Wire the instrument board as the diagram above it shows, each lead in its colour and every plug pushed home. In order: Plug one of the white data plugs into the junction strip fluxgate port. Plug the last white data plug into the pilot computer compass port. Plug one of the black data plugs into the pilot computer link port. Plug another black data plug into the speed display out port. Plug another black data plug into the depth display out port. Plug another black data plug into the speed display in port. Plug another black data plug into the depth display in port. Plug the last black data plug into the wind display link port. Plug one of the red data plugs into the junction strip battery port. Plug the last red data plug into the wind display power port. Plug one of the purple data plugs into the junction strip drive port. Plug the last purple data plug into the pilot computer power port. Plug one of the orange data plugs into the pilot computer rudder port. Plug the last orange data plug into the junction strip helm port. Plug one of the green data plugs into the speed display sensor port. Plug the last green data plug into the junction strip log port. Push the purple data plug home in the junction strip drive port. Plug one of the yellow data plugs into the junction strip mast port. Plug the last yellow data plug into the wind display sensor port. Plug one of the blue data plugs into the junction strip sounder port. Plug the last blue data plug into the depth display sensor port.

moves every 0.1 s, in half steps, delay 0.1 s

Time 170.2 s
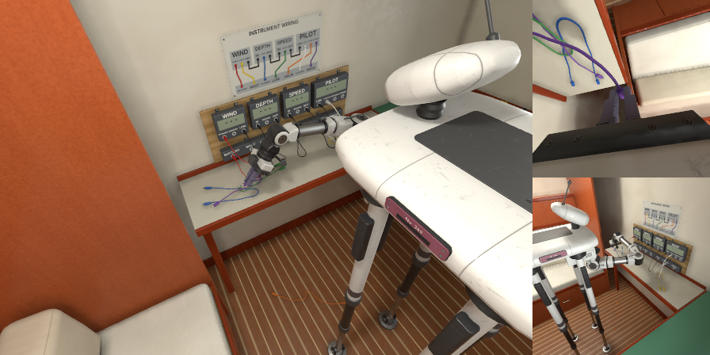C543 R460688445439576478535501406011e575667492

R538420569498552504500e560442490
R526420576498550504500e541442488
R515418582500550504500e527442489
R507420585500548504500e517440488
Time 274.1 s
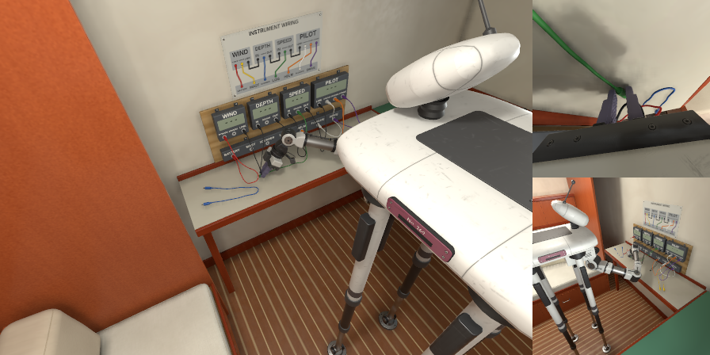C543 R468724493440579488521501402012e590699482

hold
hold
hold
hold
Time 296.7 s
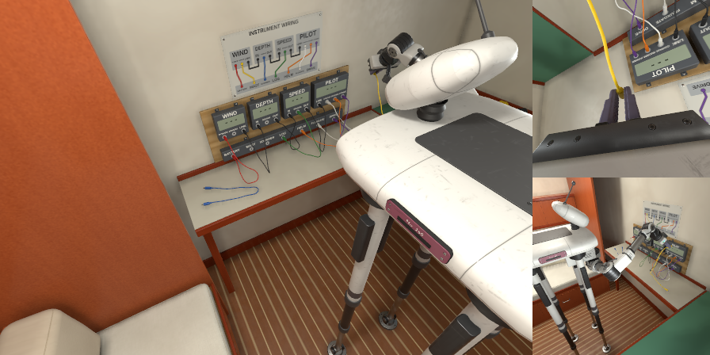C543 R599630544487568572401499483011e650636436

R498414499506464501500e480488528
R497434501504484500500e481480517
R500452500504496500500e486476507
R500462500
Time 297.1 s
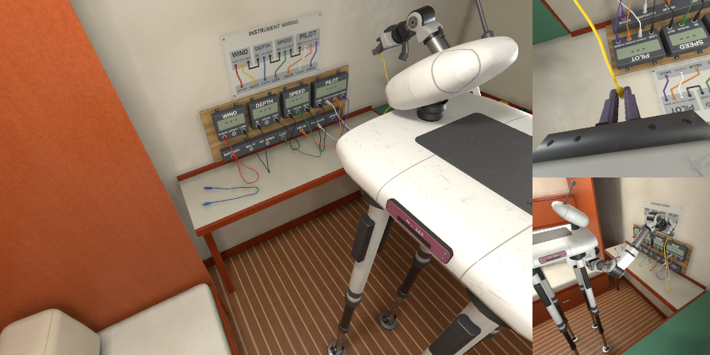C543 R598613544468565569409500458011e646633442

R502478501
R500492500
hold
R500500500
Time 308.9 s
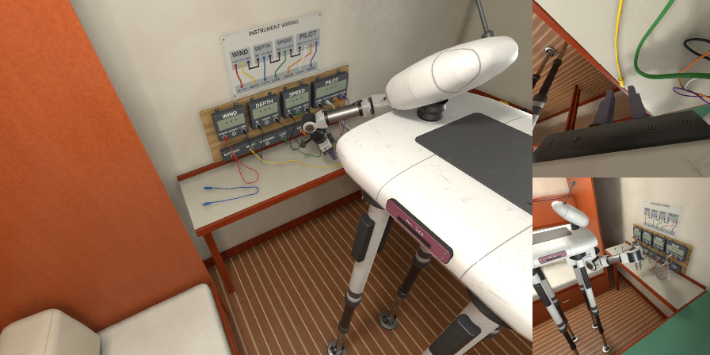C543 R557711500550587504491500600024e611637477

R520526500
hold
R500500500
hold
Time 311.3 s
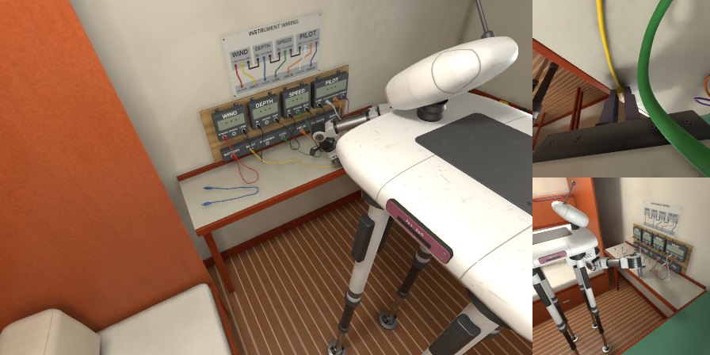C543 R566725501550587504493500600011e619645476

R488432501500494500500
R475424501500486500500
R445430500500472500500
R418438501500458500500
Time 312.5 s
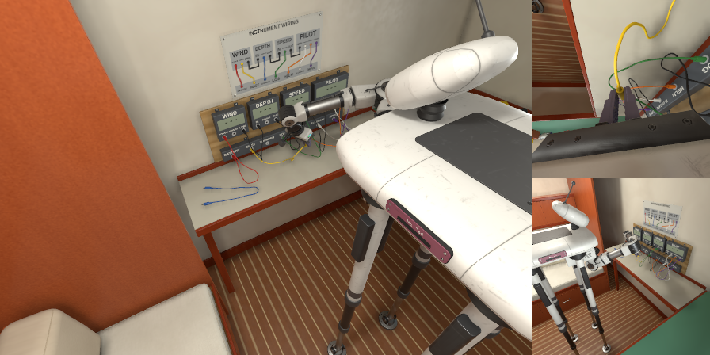C543 R522690502534587537426501567011e592628481

R391458502502448501500
R390458504500448500500e439492502
R390458504500448500500e437510508
R387462500501448503500e439528513
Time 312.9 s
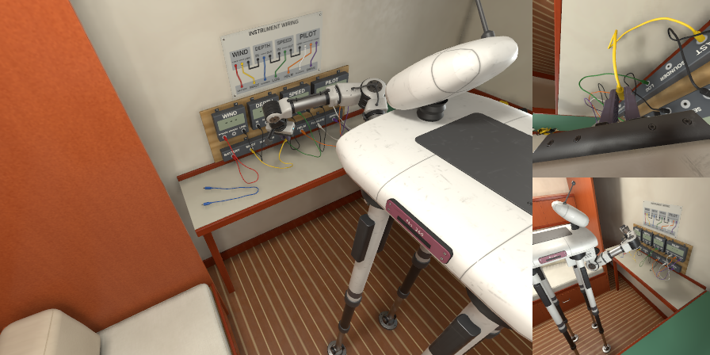C543 R498681503518587547406501535011e578626482

R385476499499448502500e439528511
R383488500500446500500e437518503
R382506497502444501500e439522502
R384520498502444501500e442528501
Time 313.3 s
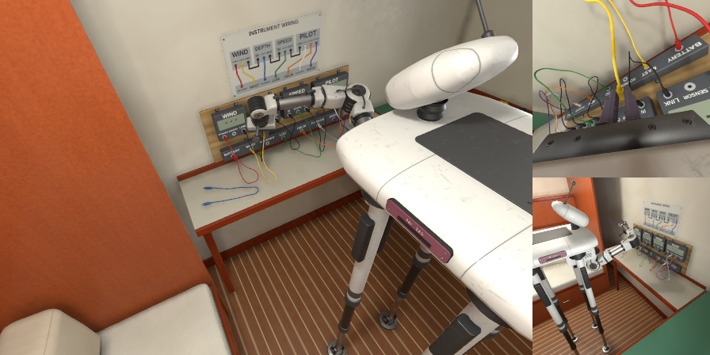C543 R474675503499587549400500496011e564631484

R393524507499450502500e446530501
R405522519499458502500
R432518532501474503500
R460512539502490501500
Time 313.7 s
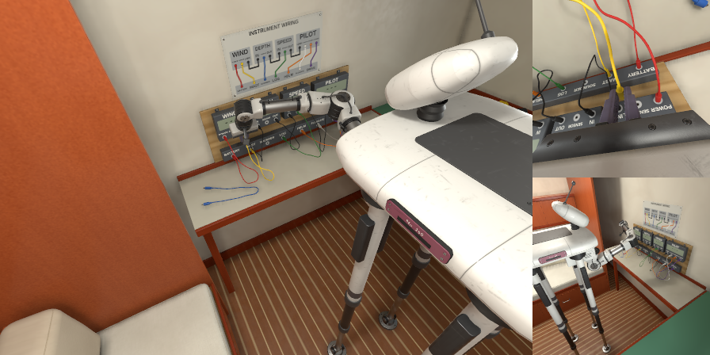C543 R451678504481587546408500461011e552637484

R483504527
R495500511500500500500
hold
hold
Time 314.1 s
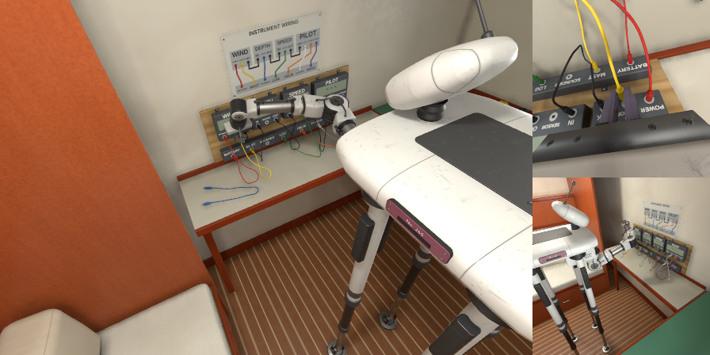C543 R445680509478587545410500457011e548640484

hold
hold
hold
hold
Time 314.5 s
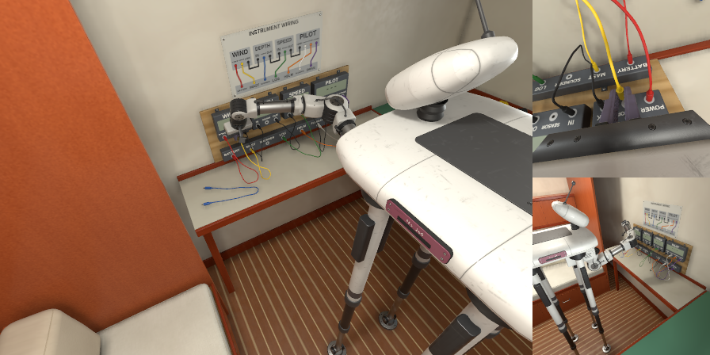C543 R446680509478587545410500457011e548640484

R493500510502498501500
R488500521504498502500
R487502523
R491502520
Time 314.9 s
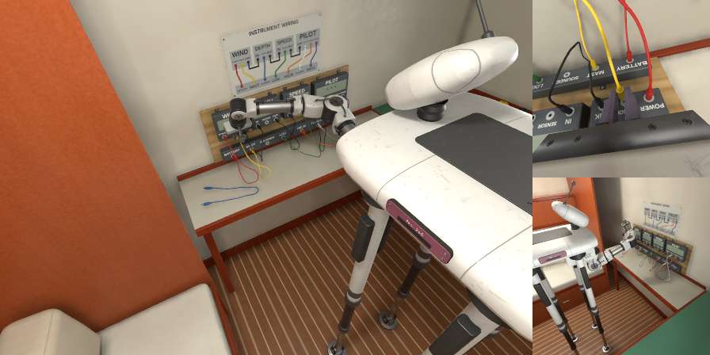C543 R444680512478586546410500456011e547641484

R492500516e493498497
R492500516e493496497
R491502518
R491504520
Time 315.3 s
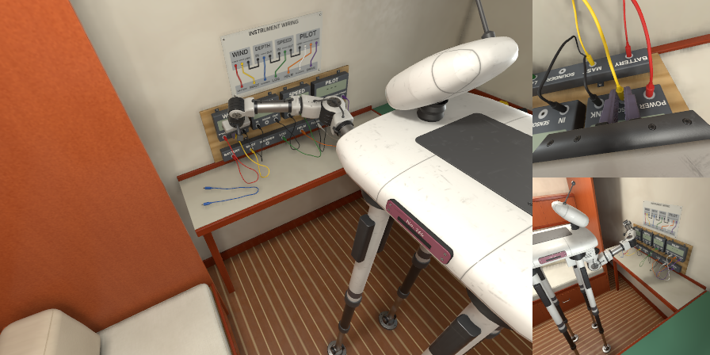C543 R443680514478586546410500456011e545641483

R489506524
R487506527
R490506522
hold
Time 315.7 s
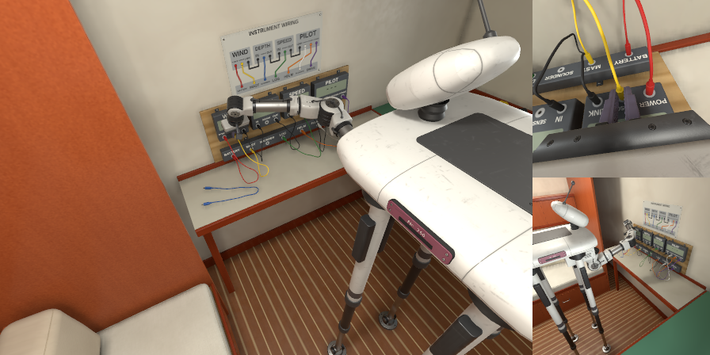C543 R442680516479587545410501456011e543641483

hold
R492504516
R495502511
R497502507
R499500502505498504513
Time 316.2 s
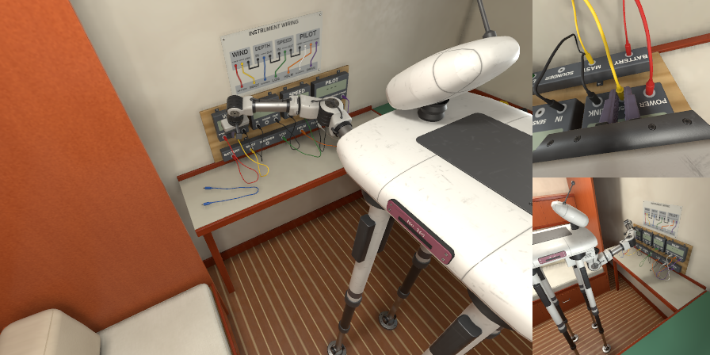C543 R442680516479587544410501456011e543641483

hold
hold
hold
hold
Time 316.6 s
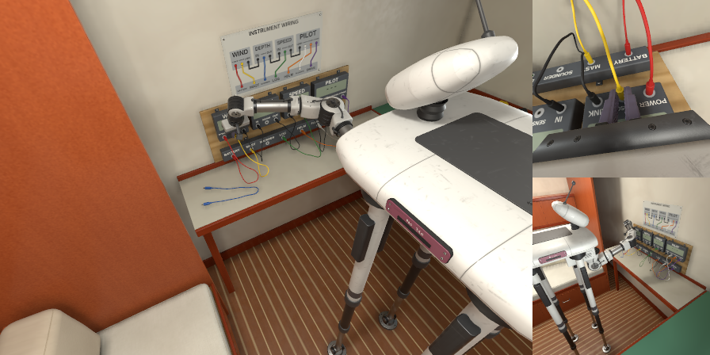C543 R442680516477586546410500456018e545641483

hold
R502496496
R507480486
R513466468500496500500
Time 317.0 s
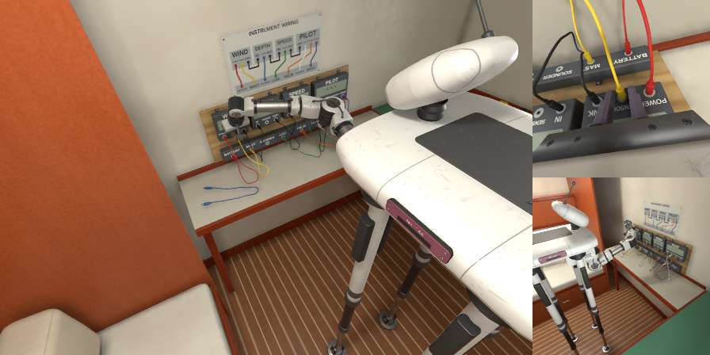C543 R442680516477586546410500455024e545641483

R517470440502486501500e530474501
R520488415502476501500e544480505
R523506400504468502500e549492510
R523520396503464504500e547506513
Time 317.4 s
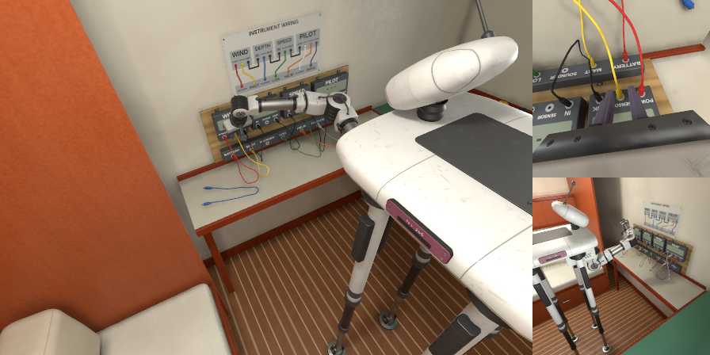C543 R445674504472585545415500447024e551637484

R520526392501462503500e541512512
R515530392501460503500e531514510
R498542395503458504500
R478556406503456504500
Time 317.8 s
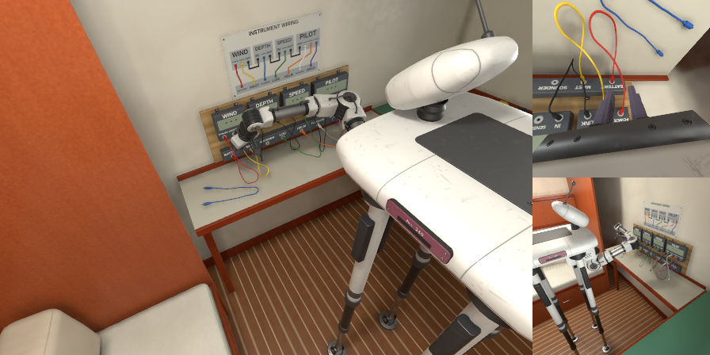C543 R449679482459583538432500426024e560638486

R455572426501454503500
R439578442500456504500e464554505
R434578447500458504500e459556503
R438574444502456505500e461554499
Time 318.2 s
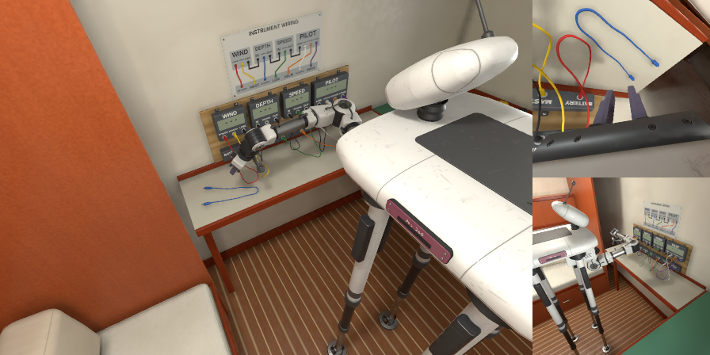C543 R443691467448582526456500410024e555648488

R439570456502458505500e461556497
R441560479500462504500e469552496
R445536527498476504500e478534496
R450516574e486518496
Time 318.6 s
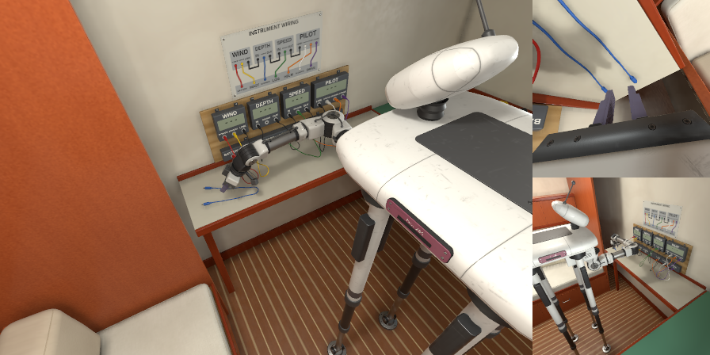C543 R428707457439579507488500401024e547659487

R449508593e480516495
R448516582e469522490
R453528553502500501500e466522488
R464538525e470522488
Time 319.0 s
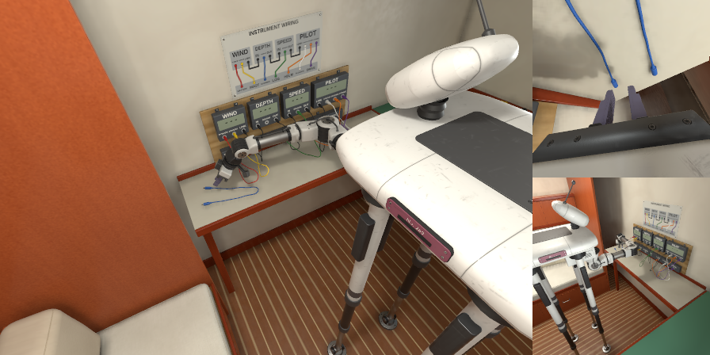C543 R417711473439579504492499400024e542664486

R478524509
hold
hold
hold
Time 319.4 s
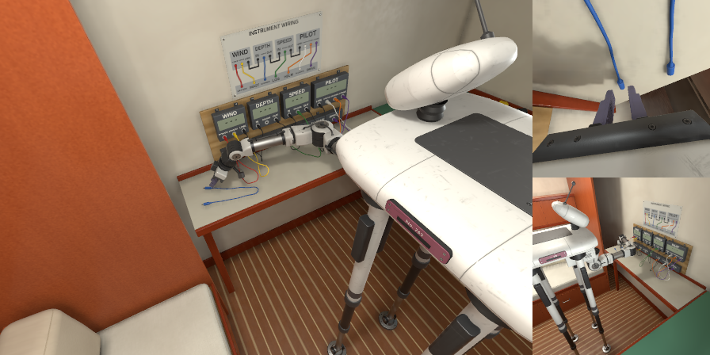C543 R412716477438579505493500400024e538667484

R488514501
R476528504500502500500
R471532504
R474526503
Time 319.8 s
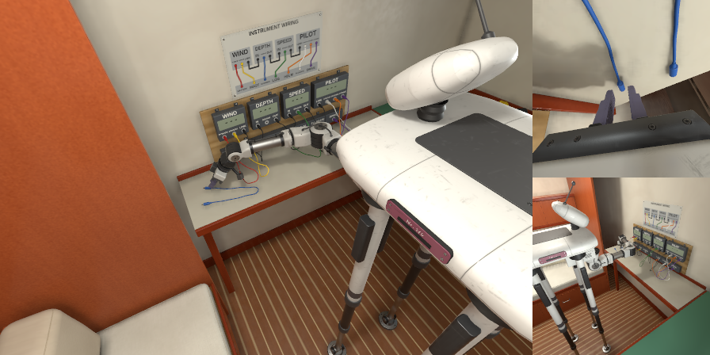C543 R409719477439579505492500400024e535669483

R480522500
R487520500
R493514501
hold
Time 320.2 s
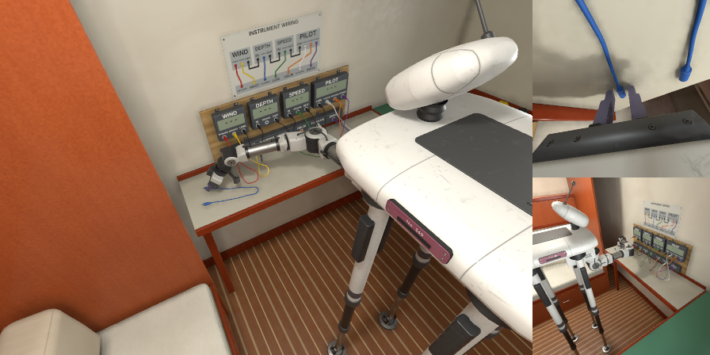C543 R405724477438579505492500400024e531672481

R497504501500500500476
hold
hold
hold
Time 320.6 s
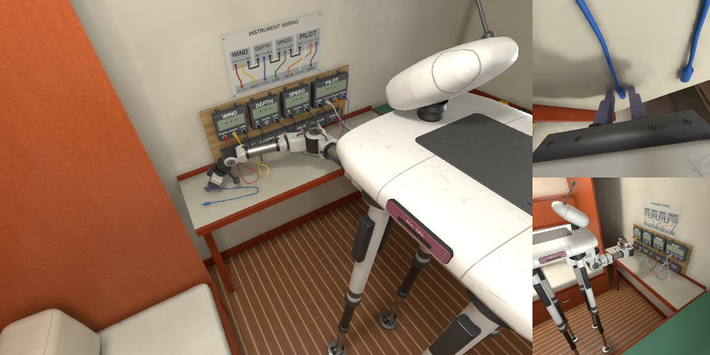C543 R405724477438579505492500400022e531672481

hold
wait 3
R503482493
R510460478e508470506
R523454451e515464509
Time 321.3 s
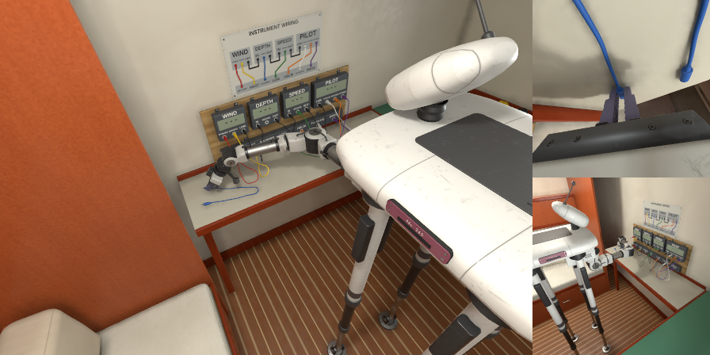C543 R405723477438579505492500400011e531672481

R538466425e521468512
R545484409e521480512
R551492405498502499500e516482508
R563490417498508499500
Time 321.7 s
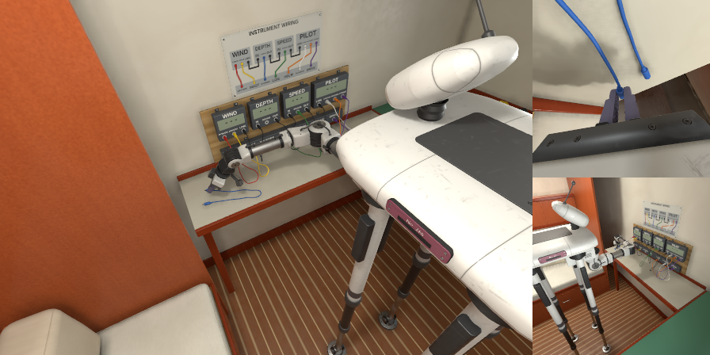C543 R412716463438578506491500400011e535665483

R580486443500516500500
R592478488500526500500
R597472528500534500500e568472521
R601474552499538497500e580472522
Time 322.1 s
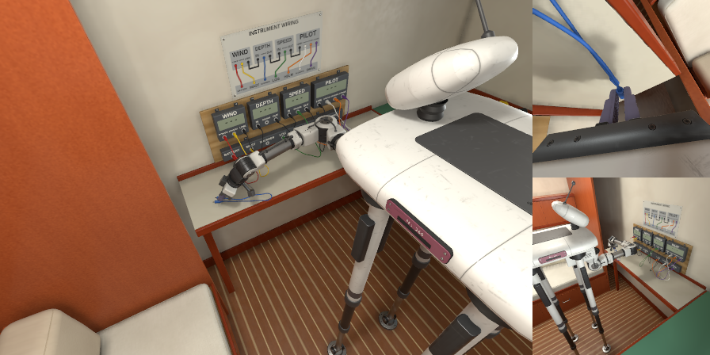C543 R428713451439578512480500402011e543662486

R603480557499538497500e582480519
R603488559500538500500e584486515
R604496560500538500500e588486510
R604498560501536498500e588488506
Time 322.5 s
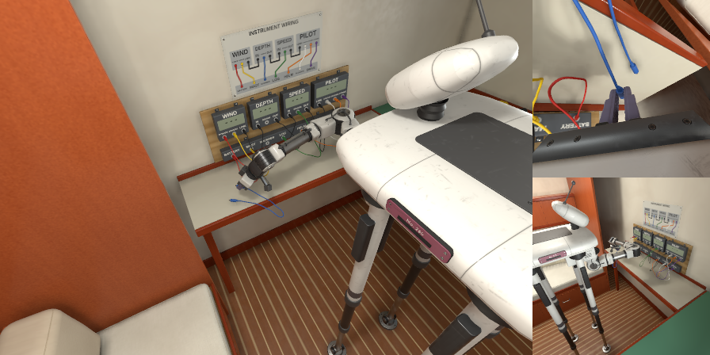C543 R449709461445578528455500411011e560657490

R605498558499536497500e590492502
R607498559501538498500e587496499
R607500559501538498500e585496493
R605502558500538500500e587496488
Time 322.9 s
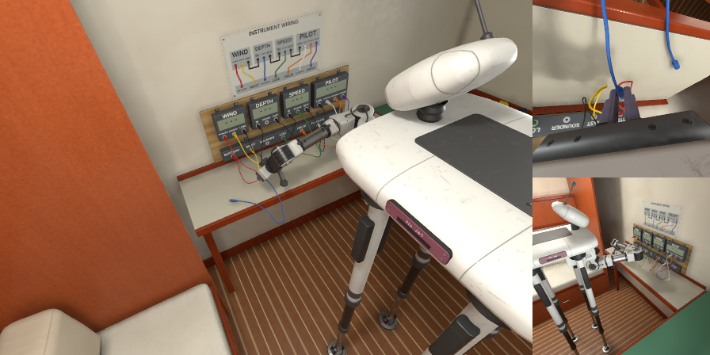C543 R472708473454579541433500426011e579656490

R604502560500538500500e585496483
R596500569498538499500e580496480
R578500579499534497500e564498481
R532502592501522498500e531500490
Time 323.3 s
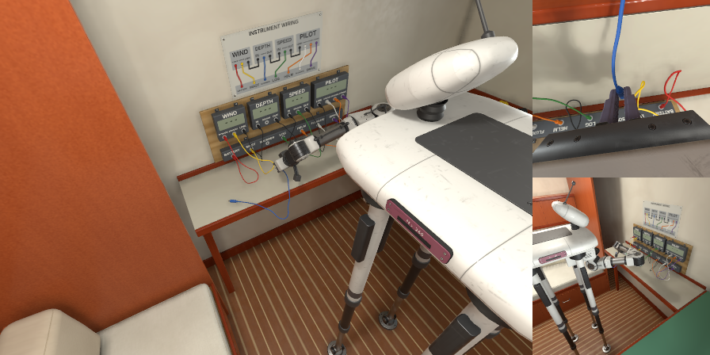C543 R494708486467579552415499447011e597655487

R488502600501512498500e496504503
R459502602500504500500e473506510
R449502595e459506512
R447504585e452510513
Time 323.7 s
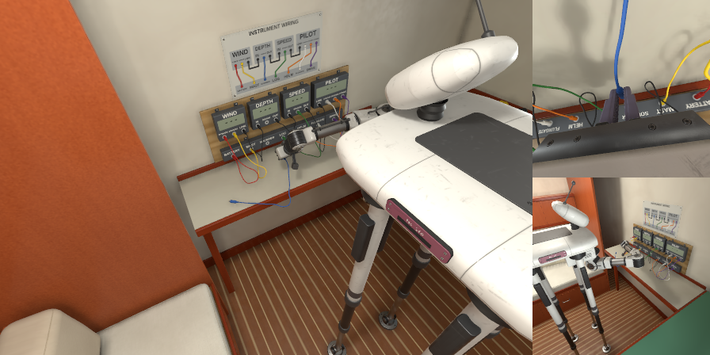C543 R494709507474579555410500457011e599656487

R447506575e452514513
R453506562e456508510
R464504549
R478500527
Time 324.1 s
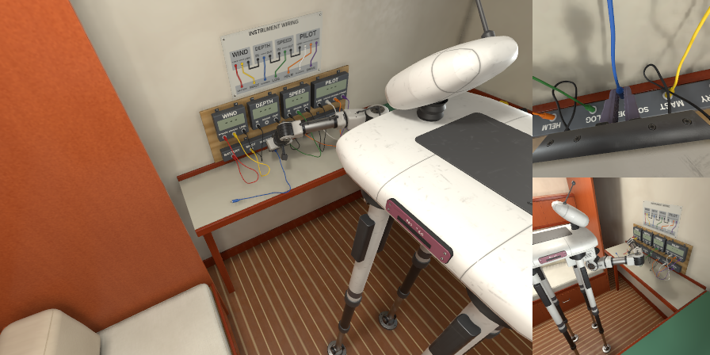C543 R484710523474579555410500457011e590658489

hold
hold
R500500500
hold
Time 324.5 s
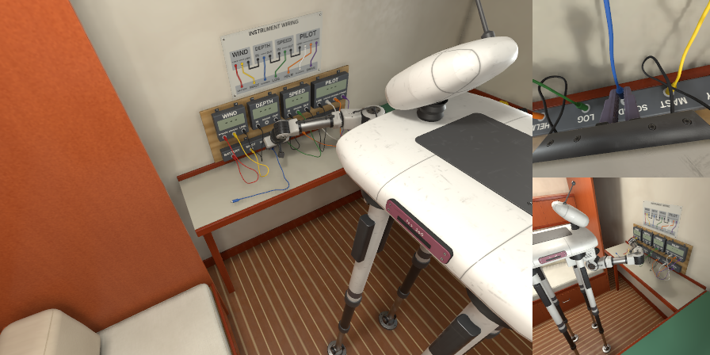C543 R481710527473579555410500457011e587658490

hold
hold
R494500508
R489500519
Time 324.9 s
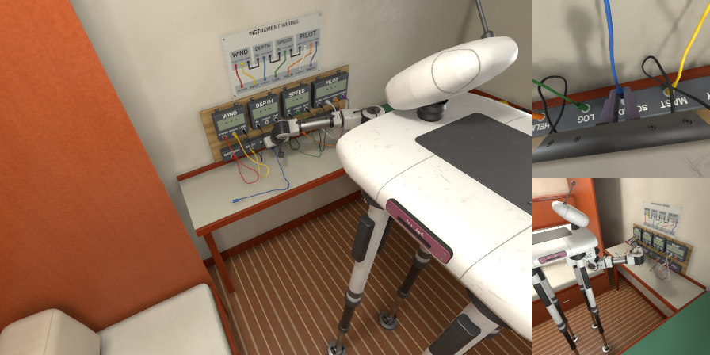C543 R481710527473579555410500457011e587658490

R487500523502500501500
R491500520
R492500516
R492502516
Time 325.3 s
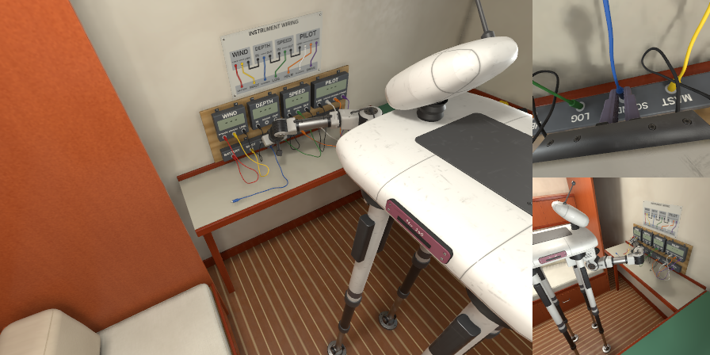C543 R479710531473578556410500456011e585659490

R491502518
R491504520
R488504525
R486506529e488500501
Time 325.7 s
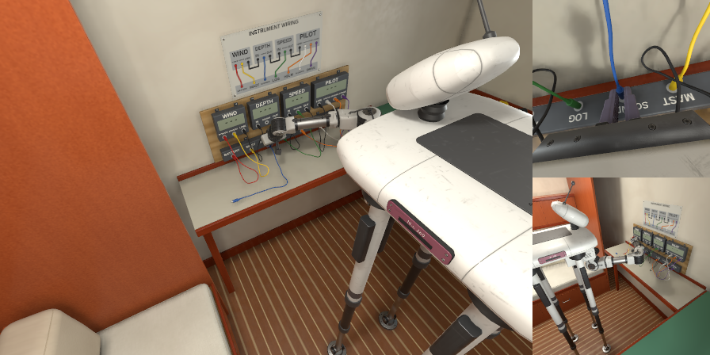C543 R478710533474579555410500457011e584660490

hold
R490506522
hold
hold
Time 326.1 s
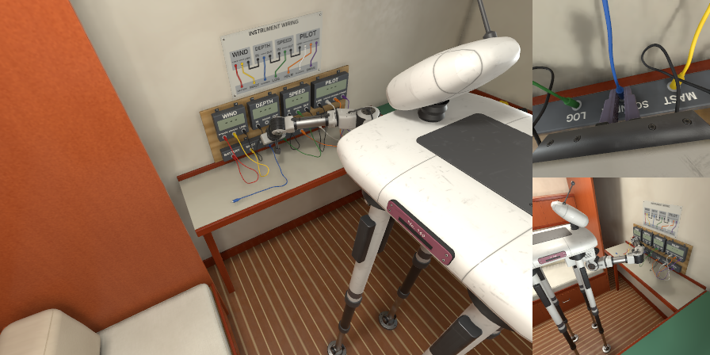C543 R478710534474580554410500457011e582659490

R493504514
R496502509
R498502504
R500500500502500501514
